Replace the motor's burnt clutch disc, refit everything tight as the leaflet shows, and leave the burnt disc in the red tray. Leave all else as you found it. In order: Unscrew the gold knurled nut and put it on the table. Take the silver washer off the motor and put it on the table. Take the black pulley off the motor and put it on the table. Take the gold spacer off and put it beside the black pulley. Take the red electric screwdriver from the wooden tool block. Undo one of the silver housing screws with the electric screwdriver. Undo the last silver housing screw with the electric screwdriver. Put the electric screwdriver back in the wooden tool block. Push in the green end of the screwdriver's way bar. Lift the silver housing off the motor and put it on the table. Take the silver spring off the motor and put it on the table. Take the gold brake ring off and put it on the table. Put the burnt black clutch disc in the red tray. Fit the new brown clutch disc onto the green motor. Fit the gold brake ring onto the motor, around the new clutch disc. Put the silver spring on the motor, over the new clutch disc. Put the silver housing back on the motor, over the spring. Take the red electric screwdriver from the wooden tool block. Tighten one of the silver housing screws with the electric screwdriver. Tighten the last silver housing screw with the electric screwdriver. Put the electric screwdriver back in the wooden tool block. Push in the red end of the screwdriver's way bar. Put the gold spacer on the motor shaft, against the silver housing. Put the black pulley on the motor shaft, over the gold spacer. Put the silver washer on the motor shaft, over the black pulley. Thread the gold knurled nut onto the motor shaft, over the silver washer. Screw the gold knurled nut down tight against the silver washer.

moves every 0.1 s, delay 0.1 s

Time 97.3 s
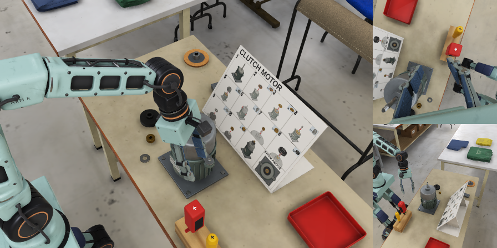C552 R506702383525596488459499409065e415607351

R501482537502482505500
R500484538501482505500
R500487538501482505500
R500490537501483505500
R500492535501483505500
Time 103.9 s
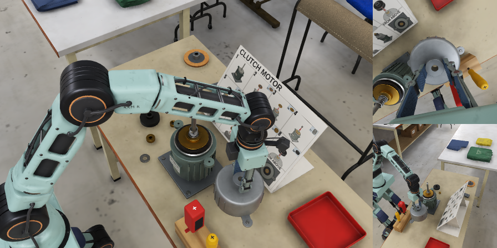C552 R538727381500600500522500402043e457624367

R500548499500505500500e517517511
R500543499500505500500
R500533499
R500522500500501500500
R499513500
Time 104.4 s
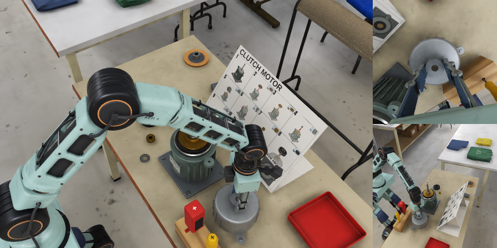C552 R538753380500600499513499401043e466633372

R499508499
hold
R500502500500500500519
hold
hold
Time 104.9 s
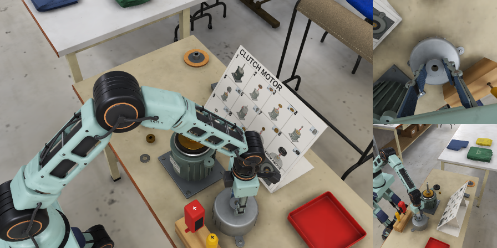C552 R538758380500600500513500401044e468635372

hold
R499500500
hold
hold
R500493500
R500485500
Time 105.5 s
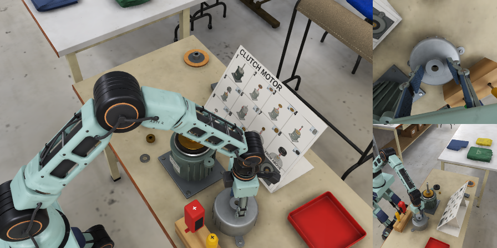C552 R538758380500600500513500401063e468635372

R498472503500497500500
R496461506500495500484
R492453511500494500500
R488452516500494501500
R486453521500494501500
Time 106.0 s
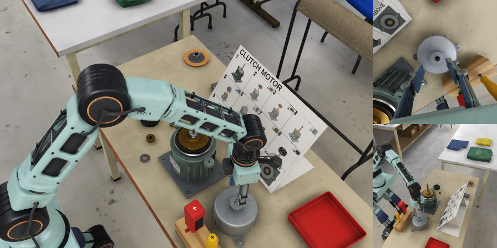C552 R536741383501600500519500402054e460627371

R485455522499494500500
R483456524500495500500
R482457525500495501500
R482458526500495501500
R481460528500495501500
